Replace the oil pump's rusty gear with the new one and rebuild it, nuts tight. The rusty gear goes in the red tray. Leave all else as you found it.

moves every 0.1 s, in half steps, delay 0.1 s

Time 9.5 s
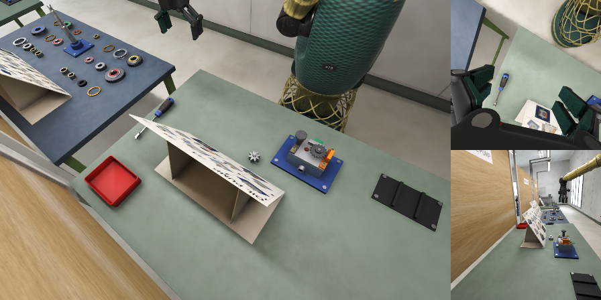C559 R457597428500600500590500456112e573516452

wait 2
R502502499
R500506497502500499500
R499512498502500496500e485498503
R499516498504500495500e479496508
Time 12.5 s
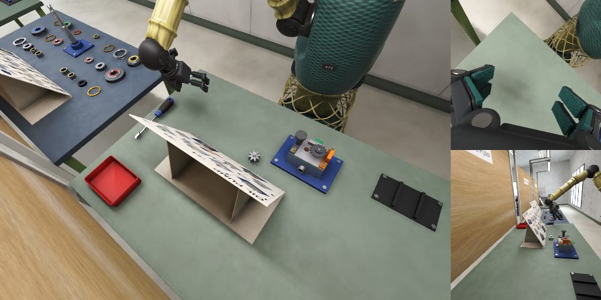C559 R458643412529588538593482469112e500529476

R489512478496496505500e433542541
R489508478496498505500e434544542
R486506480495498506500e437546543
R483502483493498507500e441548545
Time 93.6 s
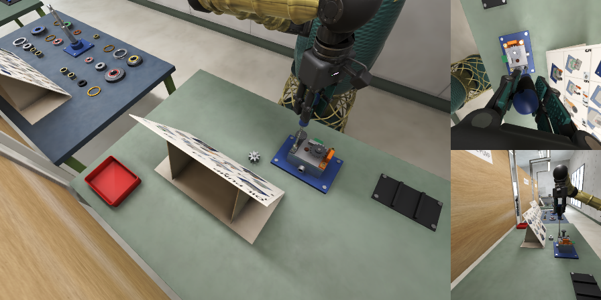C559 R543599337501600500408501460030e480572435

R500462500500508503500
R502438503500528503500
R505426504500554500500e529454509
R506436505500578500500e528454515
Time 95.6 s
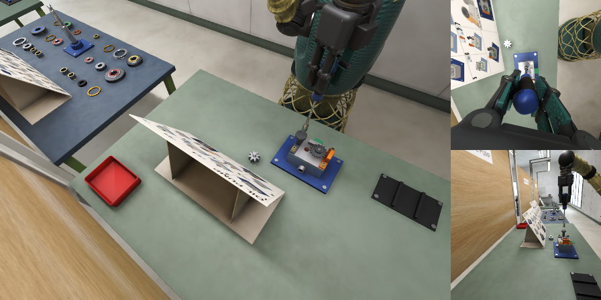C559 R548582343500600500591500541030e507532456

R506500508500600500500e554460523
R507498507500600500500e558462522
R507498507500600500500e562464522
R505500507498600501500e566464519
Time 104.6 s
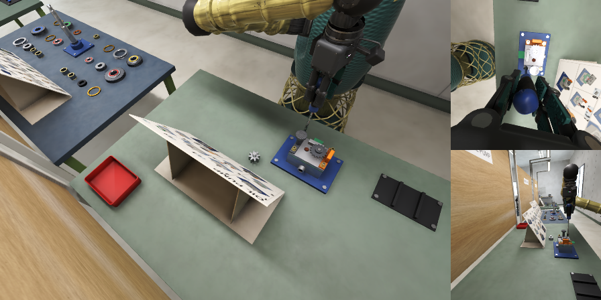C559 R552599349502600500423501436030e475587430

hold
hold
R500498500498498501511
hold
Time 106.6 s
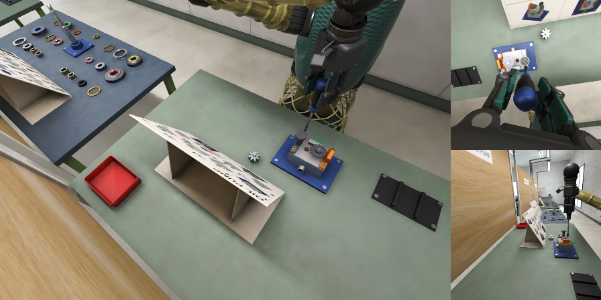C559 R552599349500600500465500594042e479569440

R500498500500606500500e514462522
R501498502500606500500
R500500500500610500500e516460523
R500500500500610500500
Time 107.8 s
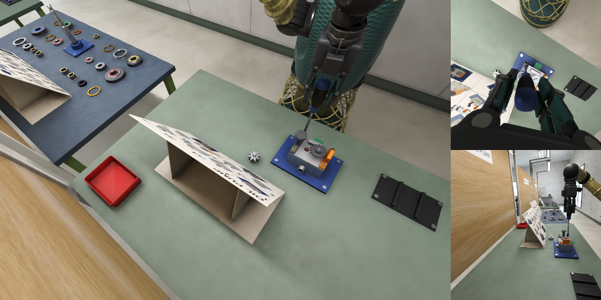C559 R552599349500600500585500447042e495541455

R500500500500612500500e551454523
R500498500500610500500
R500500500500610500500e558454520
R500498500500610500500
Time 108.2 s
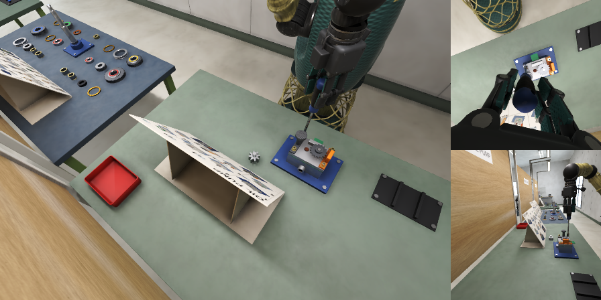C559 R552599349500600500517500402042e506531460

R501500502500610500500e570456519
R503500500498612501500e574458518
R502500499498606501500
R500498500500568500500
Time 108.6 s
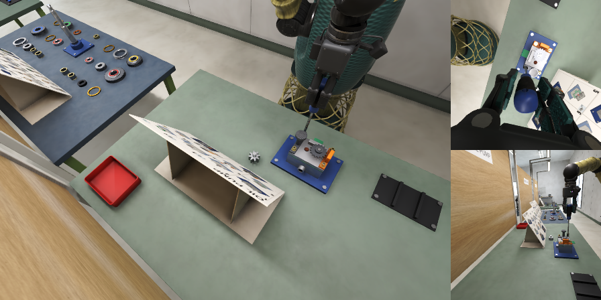C559 R552599349500600500438500421042e521521464

R500498500500526500500e517494503
R497500500
hold
R503498500500498500460
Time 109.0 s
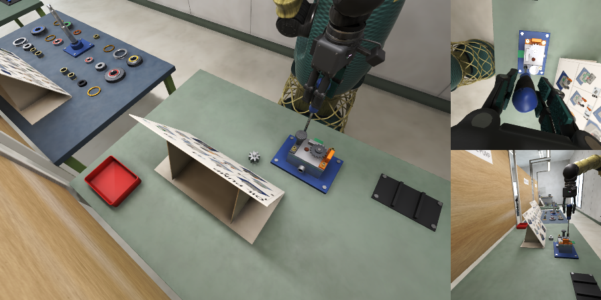C559 R552599349501600500423500436042e528518465

R503498500500498500460
R500500500500500500460
hold
R500500500501494502500
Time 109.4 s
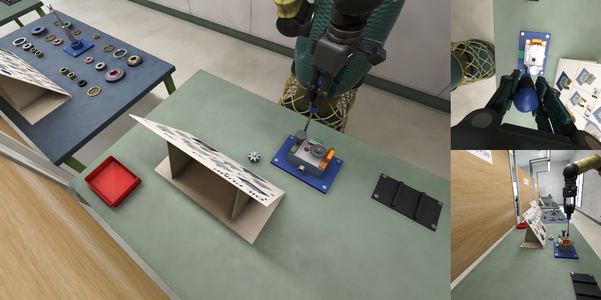C559 R552598349501600500423500436031e528518465

R500500500500456500500
R500500500500414500500e434530491
R500500500500394500500e418542485
R500500500499390498500
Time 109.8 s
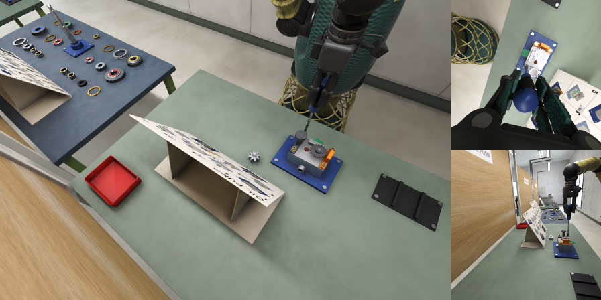C559 R552599349500600500458500409031e521521464

R502500499499390498500e426548482
R502500499499390498500
R500500500500390497500e433552479
R500500500499390498500
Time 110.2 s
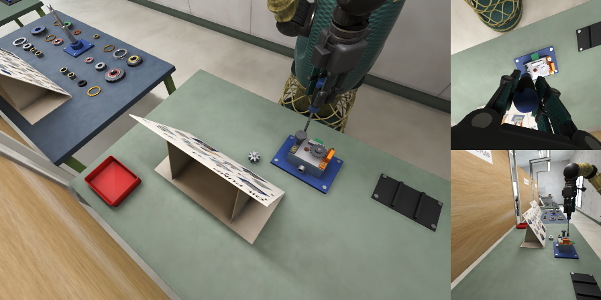C559 R552599349499600500538500408031e506531460

R500500500499390498500e444552476
R502500499500388500500
R500500500502388499500e453552475
R500500500502390499500
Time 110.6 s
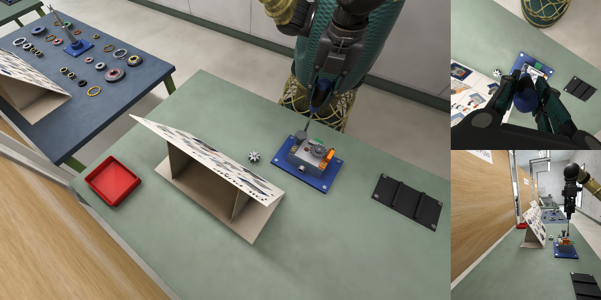C559 R552599349499600500594500467031e495541455

R500500500500390500500e461550476
R500500500500390500500
R500500500500388500500e471548477
R500500500500388500500
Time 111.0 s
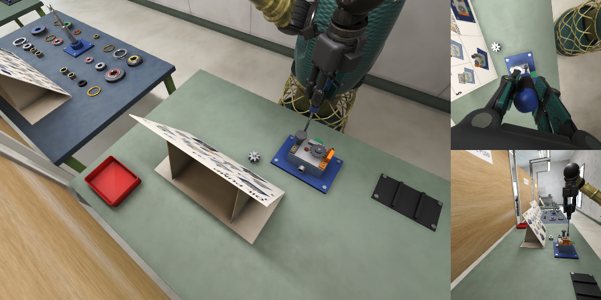C559 R552599349500600500588500548031e487552449

R500500500500390500500e475546476
R502500499500390500500
R502500499500390500500e481544477
R502500499500392500500
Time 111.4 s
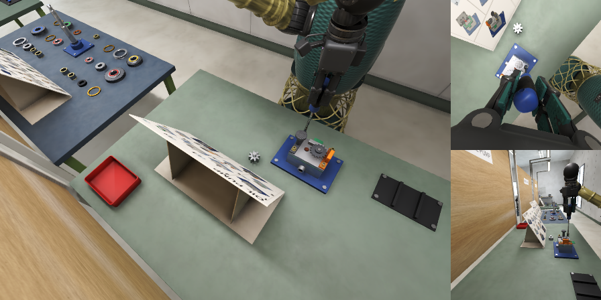C559 R552599349500600500523500597031e482561444

R500500500500394500500e483542480
R501500502500396500500
R500500500500394500500e486540480
R500500500500394500500
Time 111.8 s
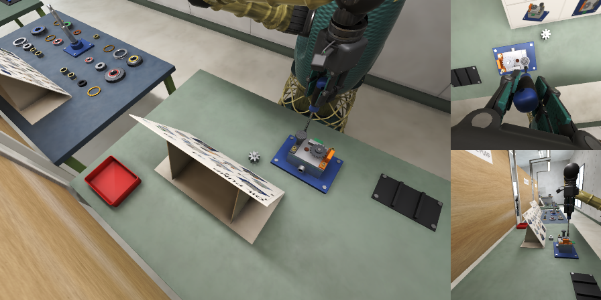C559 R552599349500600500447500585031e479570439

R500500500500394500500e489542478
R501500502500394500500
R500500500500396500500e495536479
R500500500501396502500
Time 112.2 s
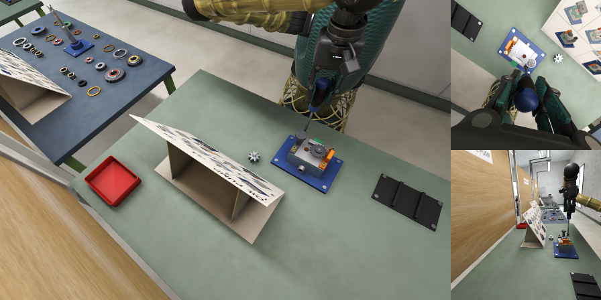C559 R552599349500600499402501521031e477578435

R500500500501394502500e496534481
R500500500500394503500e498536477
R500500500500410503500
R500500497498452501500
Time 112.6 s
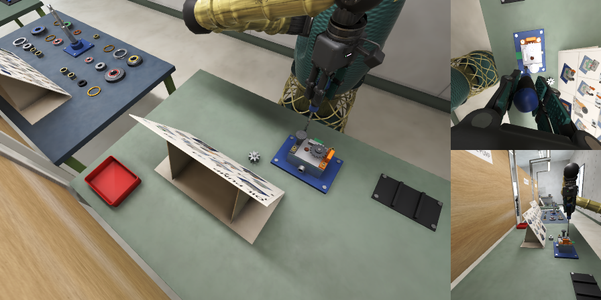C559 R552599349501600500416501446031e476586431

R502500499498486501500
hold
hold
R500500500498500501511
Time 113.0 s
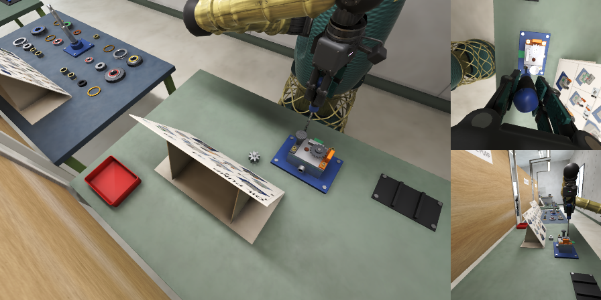C559 R552599349501600500424501435031e476587430

hold
hold
hold
R502500499500516500500
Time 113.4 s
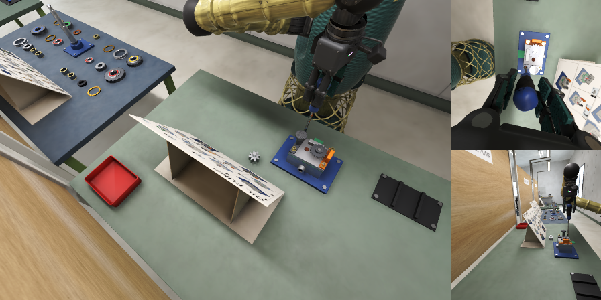C559 R552599349500600500424500435042e476587430

R502500499500558500500e501484509
R501498502500592500500e502476513
R501498502500604500500
R500500500500606500500e502468520
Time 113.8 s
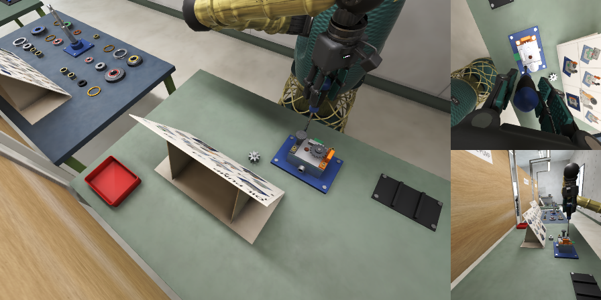C559 R552599349500600500402500478042e476584431

R500498500499606498500
R500500500499606498500e505466521
R501498502500606500500e506468518
R502500499500604500500
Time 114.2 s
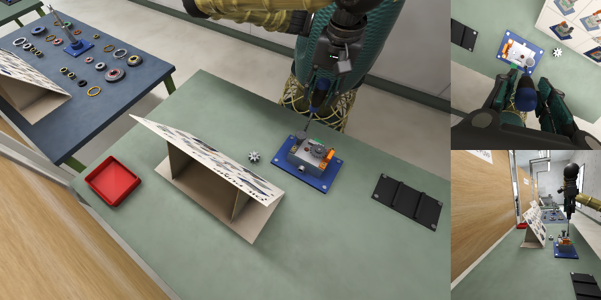C559 R552599349500600500416500555042e477576436

R502500499500606500500e508464521
R501498502499606498500
R500498500499604498500e511464522
R500498500500606500500
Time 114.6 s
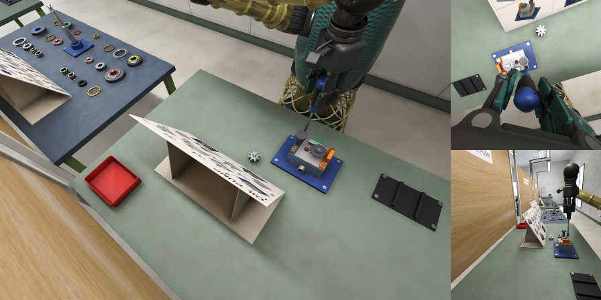C559 R552599349500600500481500598042e479568440

R500500500500608500500e517462520
R503498500500608500500
R500500500500610500500e519460523
R500498500500612500500
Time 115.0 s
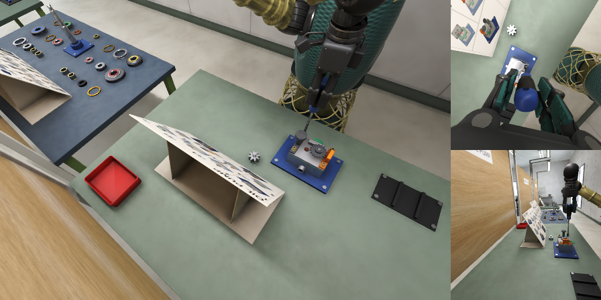C559 R552599349500600500558500581042e483560445

R503500500500610500500e524458523
R503498500500610500500
R500500500500610500500e529456523
R500498500498612501500e530456525
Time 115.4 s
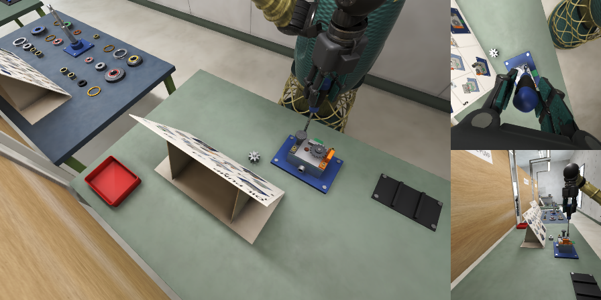C559 R552599349500600500599500511042e488550450

R500500500498610501500
R503500500500610500500e542452524
R503498500499612498500e542456524
R500498500499612498500
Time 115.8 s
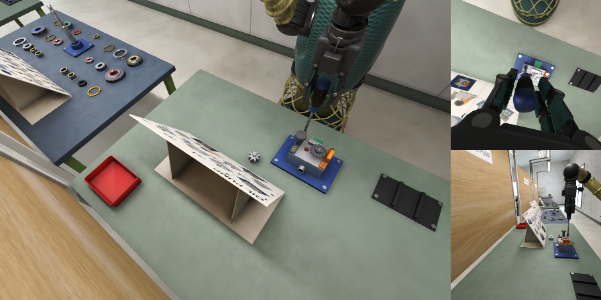C559 R553599349500600500575500434042e496540455

R500498500500610500500e554452523
R503498500500610500500
R500500500500610500500e563454519
R500500500500610500500e564456518
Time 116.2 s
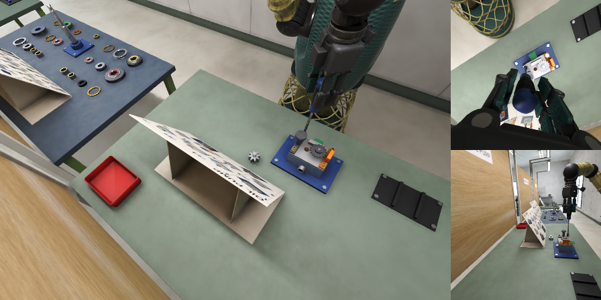C559 R552599349501600500501500400042e508530460

R500500500500610500500e573458516
R500500500501610502500e579458515
R501498502500578500500
R500498500498532501500
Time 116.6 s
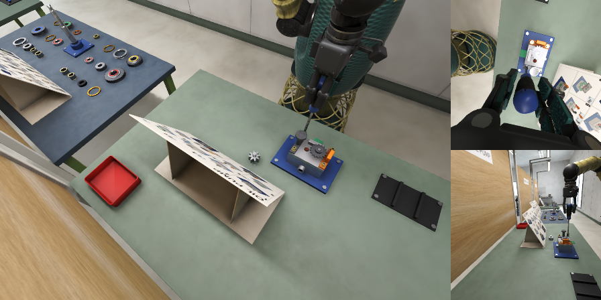C559 R552599349500600500428500430042e523520464

hold
hold
R503500500500500500460
R501500502500500500460
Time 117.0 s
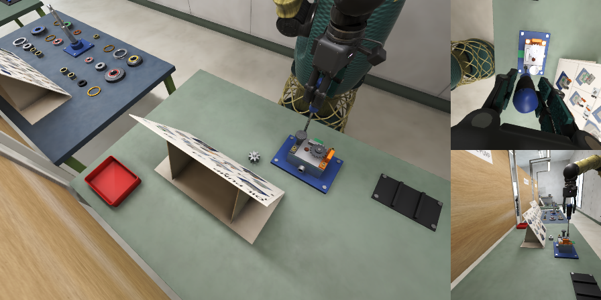C559 R552599349500600499424500435042e527519465

R500500500500500500462
hold
R502500499500498500500
R502500499500466500500e471514494
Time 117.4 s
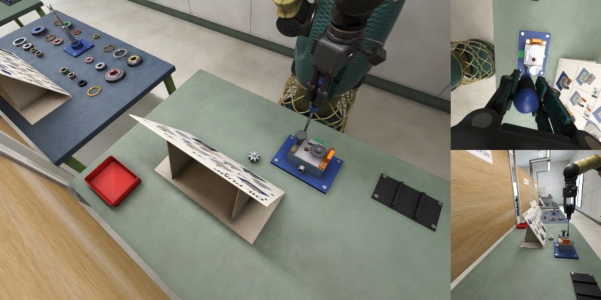C559 R552599349500600500424500435031e527519465

R500500500500422500500
R497500500500396500500e421542485
R500500500499390498500
R502498499499388498500e424550480
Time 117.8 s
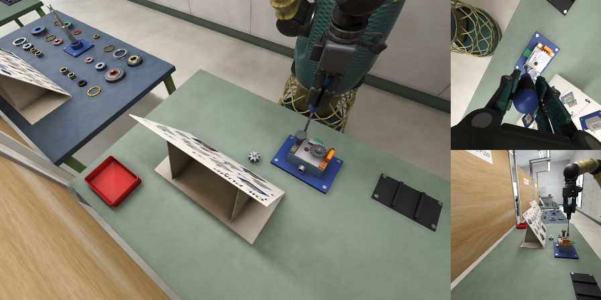C559 R552599349499600500473500404031e517524463

R502498499500390500500
R500500500500390500500e435550478
R500500500500388497500
R500500500500388497500e445552478
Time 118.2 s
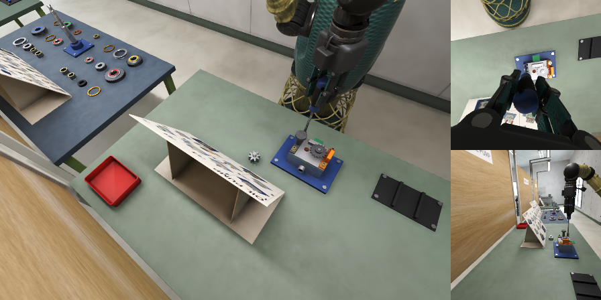C559 R552599349499600499553500415031e503534458

R501500502500390500500e451552476
R501500502500390500500
R500500500502390499500e461550476
R500500500502390499500
